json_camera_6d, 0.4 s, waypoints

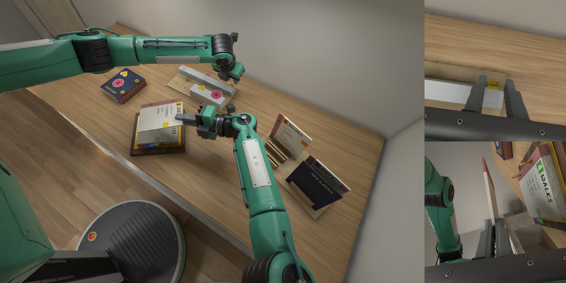R -103 -74 636, -94 -18 30, 14 59 80, 3. L 82 -254 815, 26 14 96, 83 47 -29, 27. Base. Camera 659, -3 -49 -87
{"right": {"position": [-0.103, -0.074, 0.636], "rotation": [0.322, -0.789, 0.523, 0.143, 0.587, 0.797], "gripper": 0.003}, "left": {"position": [0.082, -0.254, 0.815], "rotation": [0.490, -0.872, -0.006, 0.832, 0.470, -0.294], "gripper": 0.027}, "base": [0.000, 0.000, 0.000]}

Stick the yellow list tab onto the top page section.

{"right": {"position": [-0.138, -0.062, 0.683], "rotation": [0.348, -0.738, 0.578, 0.043, 0.629, 0.776], "gripper": 0.000}, "left": {"position": [0.082, -0.254, 0.815], "rotation": [0.491, -0.871, -0.006, 0.832, 0.470, -0.294], "gripper": 0.027}, "base": [0.000, 0.000, 0.001]}
